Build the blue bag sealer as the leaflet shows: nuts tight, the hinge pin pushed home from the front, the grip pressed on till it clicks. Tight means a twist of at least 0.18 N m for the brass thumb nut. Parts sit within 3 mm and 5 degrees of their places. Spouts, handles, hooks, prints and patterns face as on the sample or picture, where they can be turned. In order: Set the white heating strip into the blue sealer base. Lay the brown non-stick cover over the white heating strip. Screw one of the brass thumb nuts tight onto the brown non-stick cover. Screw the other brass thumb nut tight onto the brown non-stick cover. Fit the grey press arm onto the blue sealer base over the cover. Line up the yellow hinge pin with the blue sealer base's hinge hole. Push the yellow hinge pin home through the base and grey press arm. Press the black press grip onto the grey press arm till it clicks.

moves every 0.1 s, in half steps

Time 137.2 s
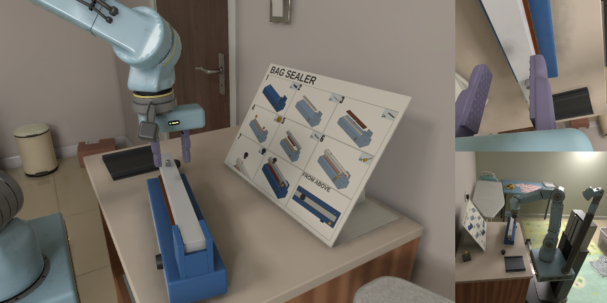C524 R467566387501600501404502471038e392483385

R502482500
R500494500
hold
hold
B500504500
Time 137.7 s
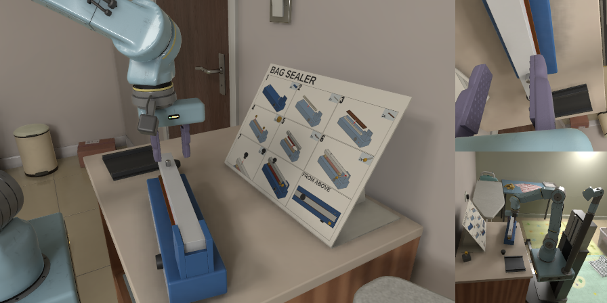C524 R467564387501600501404501471038e391483385

B500516500
B500532500
R498500502498500500500 B500544501
B500548501
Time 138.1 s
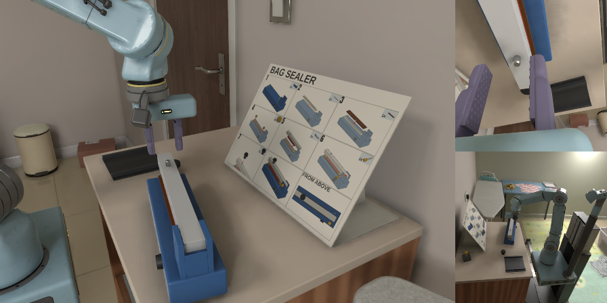C524 R462564397501600501404501471038e385483396

R500500500 B500543500
B500530500
R502500498 B500513500
hold
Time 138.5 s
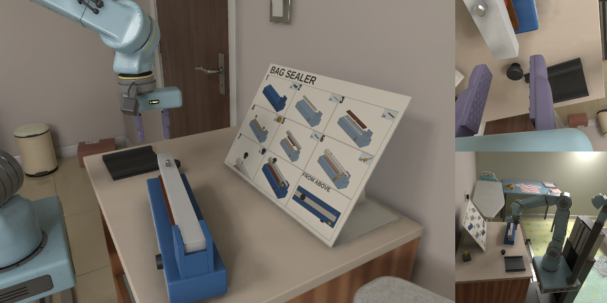C524 R455564410501600500404501471038e379483408

hold
hold
hold
hold
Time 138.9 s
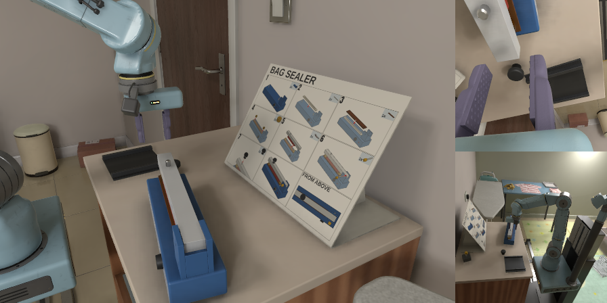C524 R456564409501600501404501471038e379483407

R507502511500506500493
R516502525500514500500
R529506544502528500500
R538508559502540500500
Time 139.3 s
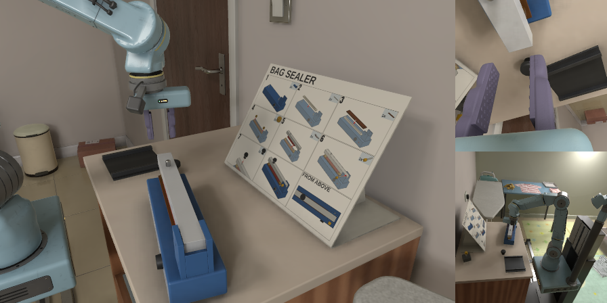C524 R460565416501600502401501486031e383484408

R549510574502556500500
R552510582504568500500
R554510582504574500500
R553510580504576498500
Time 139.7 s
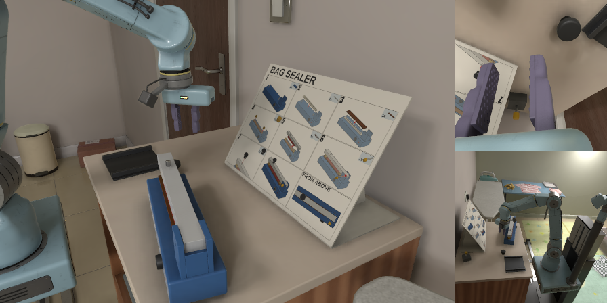C524 R472567433502600503407501536031e395486412

R551510578504578496500
R549508574504580496500
R551508574504580496500
R551510574502580496500
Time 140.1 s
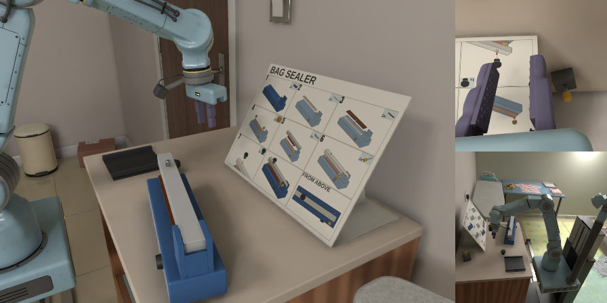C524 R483569450507600504443501582031e406490419

R551512574502582494500
R551512574502582494500
R553512576500584494500
R556514582500586494500
